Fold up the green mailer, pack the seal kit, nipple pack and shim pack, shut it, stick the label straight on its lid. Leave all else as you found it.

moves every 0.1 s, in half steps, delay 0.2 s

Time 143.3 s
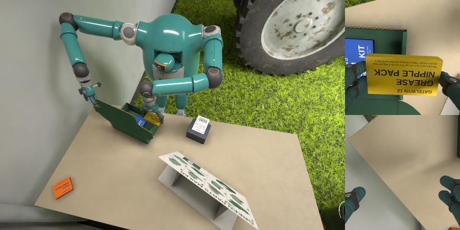C556 R372693401487598484576500435106t500438645i512561646m488560646e359606476 L471686371500600500589500455096t500558646i512445647m488445647e545624383

R446488438500536502500e499530449 L443512517e470506510
R463486427500538502500 L443512517e443502519
R484482411500540502500 L443514517e438504524
R497476399498542502500 L441508516
R508484394500542500500 L443518519
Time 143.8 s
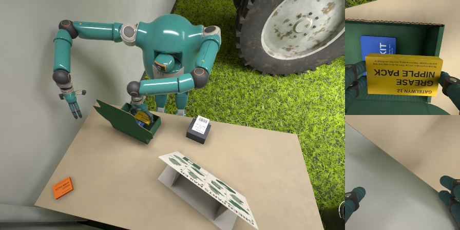C556 R353692388482598490550500413106t500438645i512561646m488560646e359613465 L455691376500600501590500455096t500558646i512445647m488445647e529627386

R512478399500540500500 L448512515
R508486439500524502500 L468506510
R503496480 L489502505
R498498500498502502500
hold
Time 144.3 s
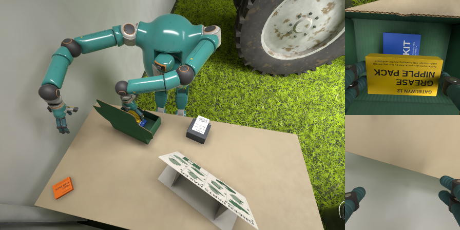C556 R355687363480598497517501401106t500438645i512561646m488560646e367623439 L442694380500600500590500455096t500558646i512445647m488445647e515629393

hold
hold
hold
hold
L502498498
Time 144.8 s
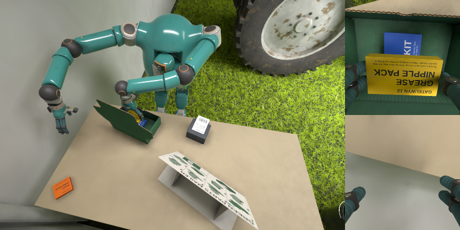C556 R354686363479598496516500401106t500438645i512561646m488560646e367622440 L442693380500600500589500455096t500558646i512445647m488445647e515629393

hold
L500500500
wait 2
L497542496
L493584493
L495592495
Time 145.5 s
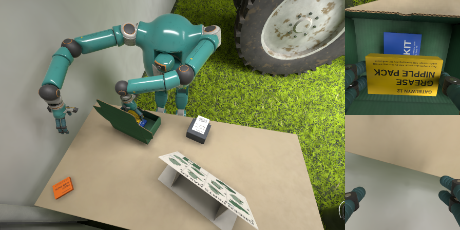C556 R354686363479598496517500401106t500438645i512561646m488560646e367622440 L441694380500600500589500455096t500558646i512445647m488445647e515629393

L497574496
L500554498
L502534500
L500514500
hold
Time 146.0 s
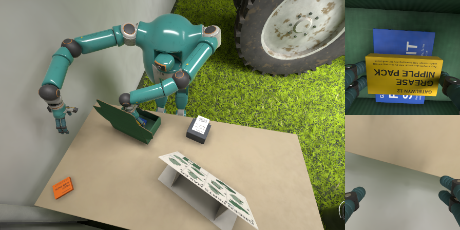C556 R354686363479598496517500401106t500438645i512561646m488560646e367622440 L441714378500600500590500455096t500558646i512445647m488445647e511641398

L500500502
hold
Lt500495500i500504500m500505500
Lt500498500i500501500m500502500
Lt500501500i500499500m500499500
Lt500502500i500498500m500498500
L500500500t500503500i500496500m500496500
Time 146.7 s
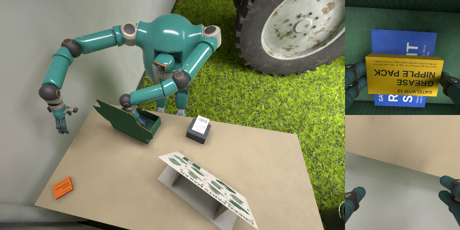C556 R354686363479598496517500401106t500438645i512561646m488560646e367622440 L441716379500600500590500455097t500559645i512445647m488445646e511642398

Lt500504500i500495500m500495500
Lt500507500i500491500m500491500
hold
Lt500503500
hold
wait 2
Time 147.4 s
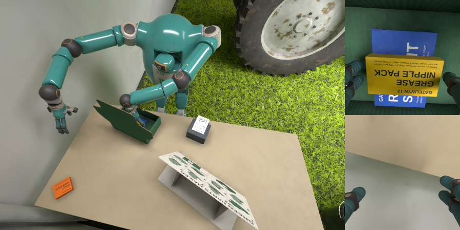C556 R354686363479598496517500401106t500438645i512561646m488560646e367622440 L441716379500600500590500455116t500567645i512435647m488435647e511642398

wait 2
L500466500e503474490
L502430502e511454481
L502416502e513448482
L510424503t500495500i500504500m500504500
L543442496500496500500t500487500i500511500m500512500
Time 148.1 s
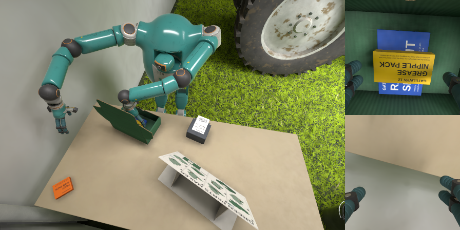C556 R354686363479598496517500401106t500438645i512561646m488560646e367622440 L441704379500600500590500455116t500567645i512434647m488435647e513634395

L580464489500490500500i500511500m500512500
L601476485500490500500t500492500i500511500m500512500
L603478486502490498500t500495500i500511500m500512500
L601478487502490498500t500496500i500511500m500512500e598482473
L598478489500490500500t500494500i500511500m500512500e599478481
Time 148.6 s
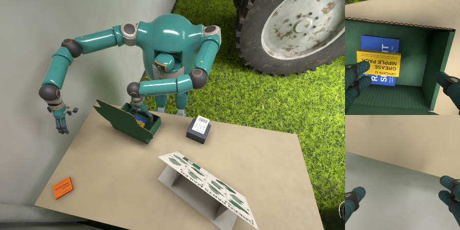C556 R354686363479598496517500401106t500438645i512561646m488560646e367622440 L459693377499600499592500461089t500555646i512448647m488449647e530629386

L601478487500490500500t500492500i500512500m500512500e598480489
L601476487502490498500t500491500i500512500m500512500
L601478487502490498500t500491500i500512500m500511500
L599478487500490498500t500492500i500505500m500505500
L599476487500490498500t500489500i500505500m500504500
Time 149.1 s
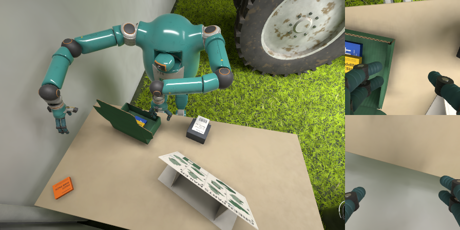C556 R354686363479598496517500401106t500438645i512561646m488560646e367622440 L486687373500600500595500470061t500544646i512465647m488467647e558624382

L599476485502490500500t500488500m500502500
L601478485502490500500t500498499i500505499m500504499
L601478487500490498500t500497500i500502500m500501500e587476532
L601476487500490498500t500497500i500502500m500501500e582472537
L599476487500490498500t500493499i500503499m500503499
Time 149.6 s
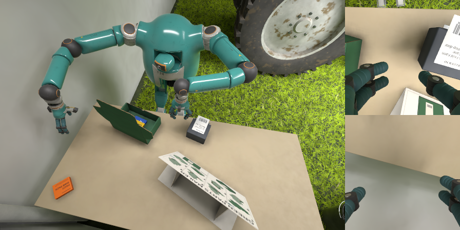C556 R354686363479598496517500401106t500438645i512561646m488560646e367622440 L513681370499600500598501479043t500533645i512473647m488473646e584620387

L601476487500490500500t500499500i500500499m500500501
L594480488500490500500t500500501i500499500m500499500
L558488492t500501501i500498501
L518496498m500499500
hold
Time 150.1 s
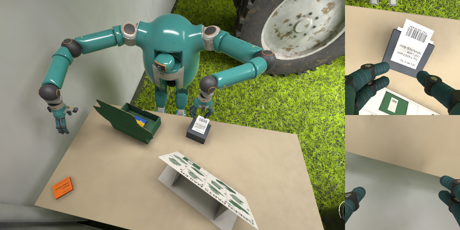C556 R355686363479598496517500401106t500438645i512561646m488560646e367622440 L540675366499600499599501488039t500529646i512473646m488473646e607614400

hold
hold
hold
B501499502
B502495508
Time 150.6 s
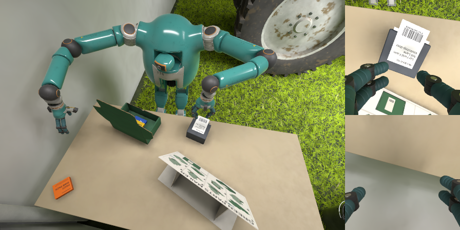C556 R354686363479598496517500401106t500438645i512561646m488560646e367622440 L540675366500600500599500488040t500529646i512472647m488473647e607614400

L498500498 B505488517
B508482527
B510477535
B512473541
B514470546
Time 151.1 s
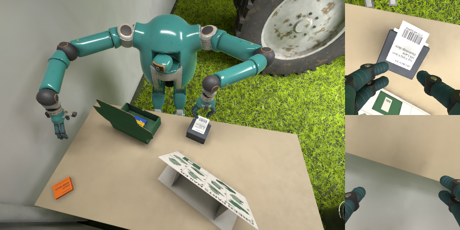C556 R356686353479598495523500403106t500438645i512561646m488560646e364622432 L541675367500600500600500494040t500529646i512472647m488473647e606614404

B516467550
B516466552
B516466553
B516467551
B515469548
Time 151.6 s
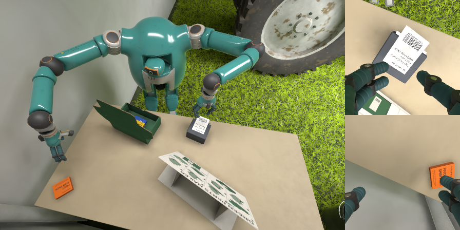C556 R363687322481598492540500408106t500438645i512561646m488560646e357622402 L542675370500600500599500513040t500529646i512472647m488473647e600614418

B513472543
B511476537
B508481530
B506486521
B503492512
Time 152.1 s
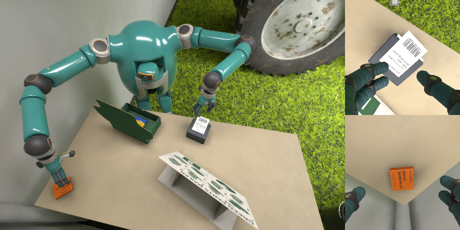C556 R374687295482598489555500416106t500438645i512561646m488560646e355622373 L543675372500600500596500529040t500529646i512472647m488473647e592614430

hold
L502500502
hold
hold
hold
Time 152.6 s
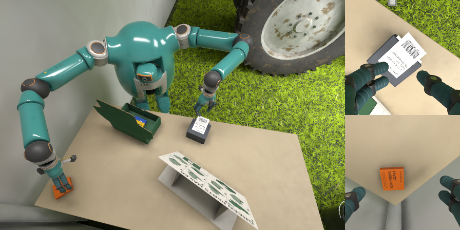C556 R377686291483598488557500418106t500438645i512561646m488560646e355622366 L544675373500600500595500532040t500529646i512472647m488473647e589614433

hold
hold
R459526488t500503500i500498500m500498500
R418556477500502500500t500506501i500497501m500497501
R400568475500504500500t500501500i500499500m500499500
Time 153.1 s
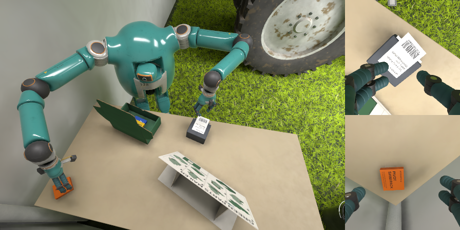C556 R376687291483598488557500418106t500438645i512561646m488560646e355622366 L543675373500600500595500532040t500529646i512472647m488473647e589614433

R408560476t500500501i500499500
R446536485t500499500
R482512496
hold
R500500500500502500500
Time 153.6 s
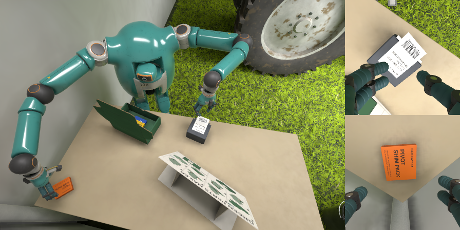C556 R356701286483598489556500417101t500440646i512558647m488559646e356630365 L543675373500600500595500532040t500529646i512472647m488473647e589614433

hold
R502500498500500500500
R502506500t500504500i500496500m500495500
R499538506t500503500i500498500m500497500
R497572510500498500500t500507501i500495501m500495501
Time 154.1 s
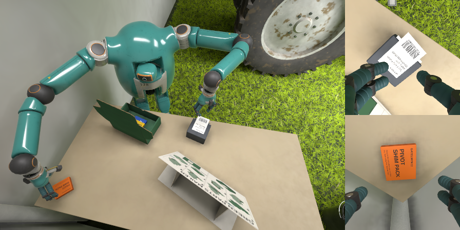C556 R356701286483598488555500417101t500441646i512558647m488559646e356630365 L543675373500600500595500532040t500529646i512472647m488473647e589614433

R499574508t500499500i500499500m500499500
R502560502t500501500i500497500m500497500
R500550500i500499500m500499500
R500546500i500498500m500498500
R500528500t500506500i500495500m500495500
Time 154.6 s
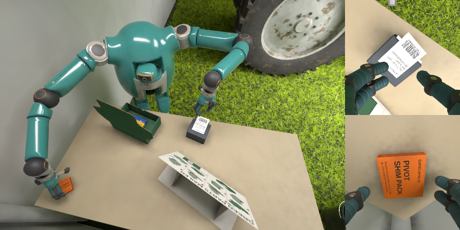C556 R356717287483598488556500417092t500444646i512554647m488554647e357637365 L543675373500600500595500532040t500529646i512472647m488473647e589614433

R500510500t500500499i500501500m500501500
Rt500499500i500502500m500502500
Rt500502500i500496500m500496500
Rt500504500i500496500m500495500
Rt500505500i500496500
Rt500504500i500496500m500495500
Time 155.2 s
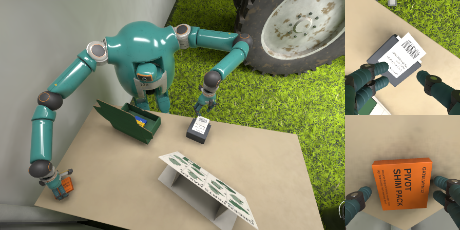C556 R355722288483598488556500417084t500449646i512549647m488549647e359641365 L543675373500600500595500532040t500529646i512472647m488473647e589614433

Rt500502500i500496500m500495500
Rt500502500i500496500m500495500
Rt500502500i500495500m500495500
Rt500503500m500495500
Rt500503500i500495500m500495500
Rt500499500i500500499m500499500
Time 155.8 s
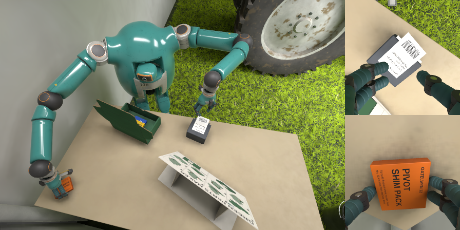C556 R355722287483598488556500417073t500453646i512544647m488543647e359641365 L543675373500600500595500532040t500529646i512472647m488473647e589614433

Rt500503500i500498500m500498500
Rt500507500i500496500m500496500
hold
Rt500507500i500494500m500494500
hold
Rt500507499m500494499
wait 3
R500476500e494480499
R500452500
R500440500t500506500i500493499m500495500
R505444505500498500500t500506500i500493499m500494500
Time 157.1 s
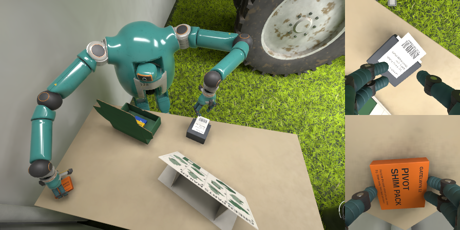C556 R356720287483598488556500417065t500457645i512541647m488537646e359639365 L543675373500600500595500532040t500529646i512472647m488473647e589614433

R533442512500488500500t500503501i500497500m500498501
R535462513502488500500t500504501i500496501m500496501
R517486506t500504501i500496501m500496501
Rt500505500i500495500m500495500
R500502500t500506500i500495500m500494500
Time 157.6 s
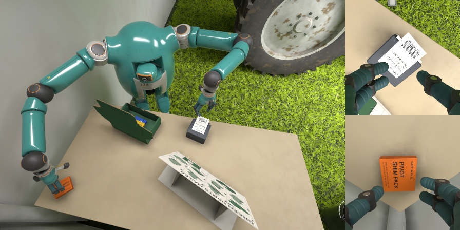C556 R360706289483598487561500421050t500465646i512533646m488532647e354631367 L543675373500600500595500532040t500529646i512472647m488473647e589614433

Rt500506500i500495500m500494500
R500500500t500506500i500495500m500494500
Rt500506500i500495500m500494500
Rt500506500i500495500m500494500
Rt500506500i500495500m500494500
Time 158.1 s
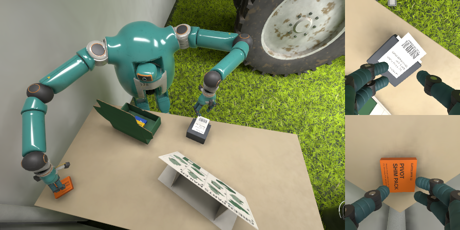C556 R361706289483598488561500421034t500473646i512525647m488523647e354631367 L543675373500600500595500532040t500529646i512472647m488473647e589614433

Rt500506500i500495500m500494500
Rt500506500i500495500m500494500
Rt500506500i500495500m500494500
Rt500506500i500495500m500494500
Rt500506500i500495500m500494500
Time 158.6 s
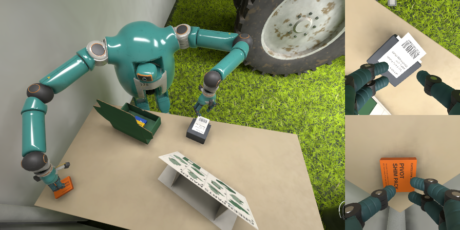C556 R361706289483598488561500421017t500483646i512518647m488515647e354631367 L543675373500600500595500532040t500529646i512472647m488473647e589614433

Rt500506500i500495500m500494500
Rt500506500i500495500m500495500
R490518497500502500500t500491500i500505500m500510500
R469554490500506500500t500481500i500515500m500519500
R461572489500508500500t500477500i500522500m500521500
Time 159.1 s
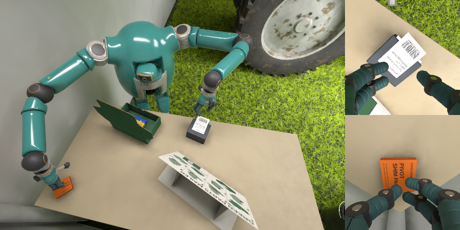C556 R361706289483598488561500421000t500492646i512511647m488506647e354631367 L543675373500600500595500532040t500529646i512472647m488473647e589614433

R477560493t500473500i500525500m500524500
R494540497498502500500t500472500i500528500m500528500
R500534500t500477499i500524499m500527499
R500528500t500486499
R500516500
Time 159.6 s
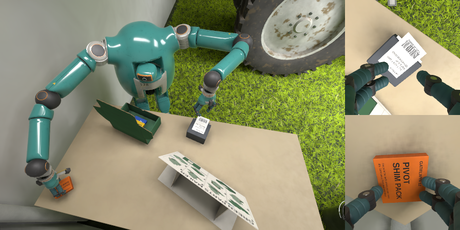C556 R355721288483598488557500418072t500454646i512544647m488541648e359640365 L543675373500600500595500532040t500529646i512472647m488473647e589614433

hold
Ri500501500
Rt500509500i500494500m500495500
Rt500507500
Rt500504500i500494500m500495500
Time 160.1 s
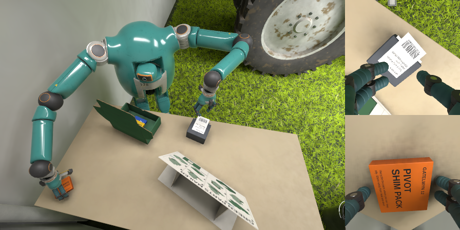C556 R355724288483598488557500418092t500445646i512554646m488554647e360642365 L543675373500600500595500532040t500529646i512472647m488473647e589614433

Ri500494500m500495500
Ri500494500m500495500
Rt500501500i500494500m500495500
Rt500503500i500494500m500495500
Rt500504500i500500501m500495500
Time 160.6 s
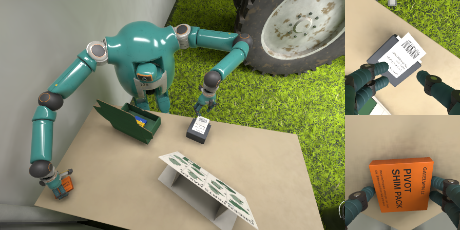C556 R355724288483598488557500418078t500451646i512545646m488546646e359642365 L543675373500600500595500532040t500529646i512472647m488473647e589614433

Rt500504500m500495500
Rt500499500i500499500m500499500
Rt500502500i500495500m500497500
Rt500506500i500493500m500495500
Rt500507500
Rt500508500m500494500
hold
Ri500494499
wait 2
R500476500
R500452500
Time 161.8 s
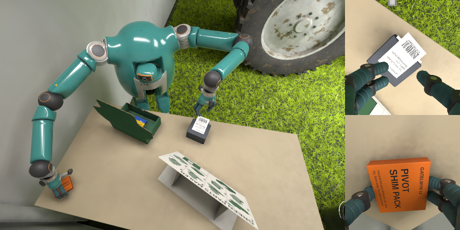C556 R355723288483598488557500418071t500454646i512541647m488542647e359641365 L543675373500600500595500532040t500529646i512472647m488473647e589614433

R500438500
R506440503500498500500
R536438515500486500500
R569436527500476500500e472452516
R584434533500470500500
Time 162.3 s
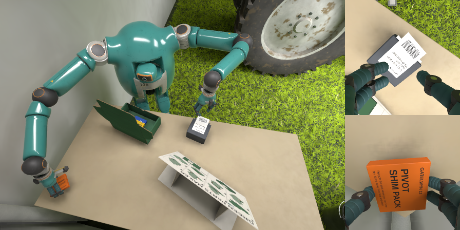C556 R355712288483598488558500418071t500454646i512541646m488542647e356635366 L543675373500600500595500532040t500529646i512472647m488473647e589614433

R586434534502470500500
R587438532502470500500
R585434530500470500500
R585434531500468500500
R584434533502468500500
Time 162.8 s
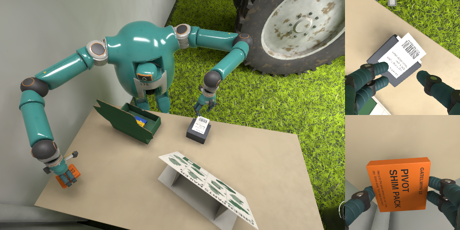C556 R377694295486598484577500436071t500454646i512541646m488542647e350625370 L543675373500600500595500532040t500529646i512472647m488473647e589614433

R585436531502470500500
R587436532502470498500
R585436531500470498500e522476483
R585434531500470500500
R585434531500470500500
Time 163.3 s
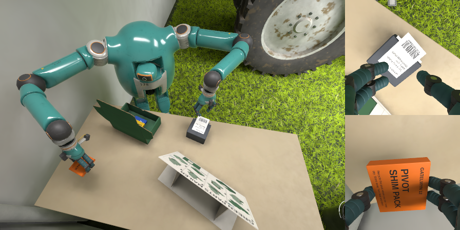C556 R400677304492598481592500461071t500454646i512541646m488542647e352619368 L543675373500600500595500532040t500529646i512472647m488473647e589613433

R585434530500470500500 L500500500
R585436531502470500500
R585436531502468500500
R585436531500468500500
R585436531500470500500
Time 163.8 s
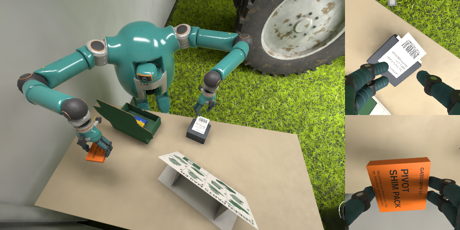C556 R424659312498598479599500489071t500454646i512541646m488542647e362614362 L543675373500600500595500532040t500529646i512472647m488473647e589614433

R585434530500470500500e562468476
R585434530500470500500
R585434531500470500500e567458485
R579438529500472500500e561450494
R548462519500482500500
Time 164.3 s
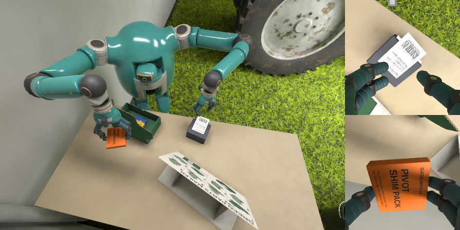C556 R447641320504598480598500518071t500454646i512541646m488542647e378607355 L543675373500600500595500532040t500529646i512472647m488473647e589614433

R515488506
hold
hold
R500498500
hold
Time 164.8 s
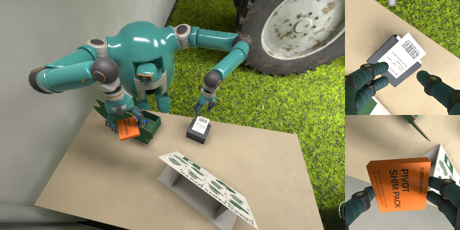C556 R458633324506598481595500532071t500454646i512541646m488542647e386600354 L543675373500600500595500532040t500529646i512472647m488473647e589614433

hold
R502500500
hold
hold
hold
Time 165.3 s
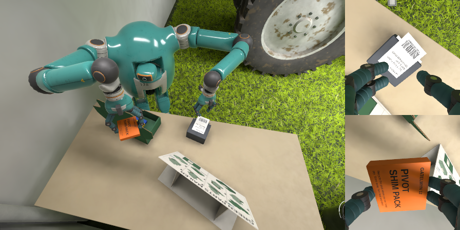C556 R458633324507598480595500532071t500454646i512541646m488542647e387600354 L543675373500600500595500532040t500529646i512472647m488473647e589614433

B499501497
B496503490
B493507479
B489512467
B485515456
B482518446
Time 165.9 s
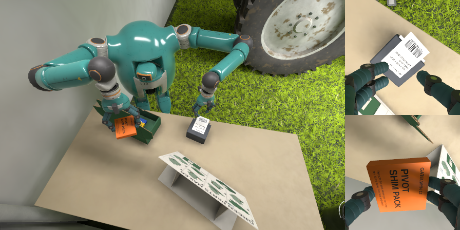C556 R454633327506598480596500527071t500454646i512541646m488542647e384600358 L541675372500600500596500528040t500529646i512472647m488473647e589614431

R500498502 B479521438
B477524432
B476526427
B476527424
B475527423
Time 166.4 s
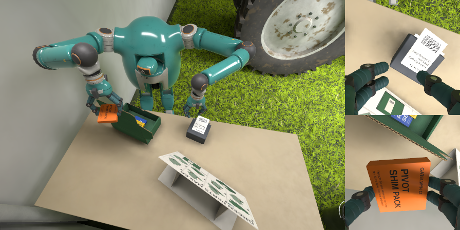C556 R433633345501598479600500505071t500454646i512541646m488542647e373600389 L528675369500600500600500505040t500529646i512472647m488473647e589614416

B475527423
B476526425
B477525429
B479523434
B481520441
